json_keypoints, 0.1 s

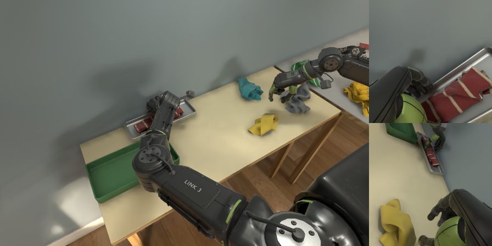R 450 -256 920, 7 0 -100, 66 75 5, 17, tips 15 24 124, 15 69 125, 7 43 74, -10 40 66, -21 39 59. L 705 149 828, 14 0 -99, -99 0 -14, 59, tips 15 -9 125, 21 -83 126, 4 -83 126, -12 -83 121, -28 -85 110. Base. Camera 53 390 1515, 59 -32 -74, -50 -87 -2
{"right": {"points": [440.9, -255.8, 1040.1, 437.5, -269.9, 919.5, 462.1, -242.2, 921.3], "thumb": [15.0, 24.1, 124.5], "index": [14.9, 69.2, 125.2], "middle": [6.5, 43.1, 74.1], "ring": [-9.8, 40.3, 66.2], "little": [-21.3, 38.6, 59.4]}, "left": {"points": [688.9, 149.3, 946.7, 666.3, 148.8, 822.4, 744.4, 148.8, 833.2], "thumb": [15.3, -8.9, 124.9], "index": [21.3, -82.7, 125.7], "middle": [4.1, -82.8, 125.7], "ring": [-12.3, -82.5, 121.3], "little": [-27.7, -85.5, 109.6]}, "base": [0.0, 0.0, 0.000]}

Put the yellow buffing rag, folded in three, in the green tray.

{"right": {"points": [441.0, -256.1, 1039.9, 437.5, -270.2, 919.3, 462.1, -242.5, 921.1], "thumb": [15.2, 25.1, 124.2], "index": [15.5, 69.2, 125.2], "middle": [6.4, 43.1, 74.1], "ring": [-9.9, 39.7, 66.0], "little": [-20.6, 38.8, 58.9]}, "left": {"points": [682.0, 148.1, 966.4, 660.3, 148.4, 841.9, 738.8, 149.0, 853.5], "thumb": [15.4, -9.6, 124.8], "index": [21.3, -83.5, 125.6], "middle": [4.1, -83.7, 125.7], "ring": [-12.3, -83.4, 121.3], "little": [-27.7, -85.9, 109.6]}, "base": [0.0, 0.1, 0.000]}
